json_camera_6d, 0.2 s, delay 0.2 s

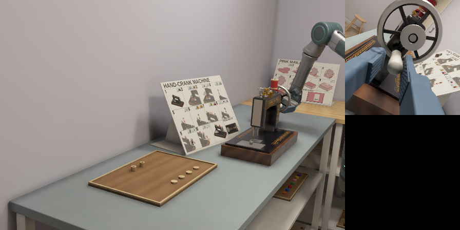R 479 -44 1921, -51 15 -84, -77 -51 38, 28. Base. Camera 521, 5 -97 -23
{"arm": {"position": [0.479, -0.044, 1.921], "rotation": [0.373, -0.847, -0.379, -0.773, -0.510, 0.378], "gripper": 0.028}, "base": [0.000, 0.000, 0.000]}

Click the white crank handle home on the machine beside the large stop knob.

{"arm": {"position": [0.489, -0.049, 1.943], "rotation": [0.373, -0.847, -0.379, -0.773, -0.510, 0.377], "gripper": 0.028}, "base": [0.000, 0.000, 0.000]}
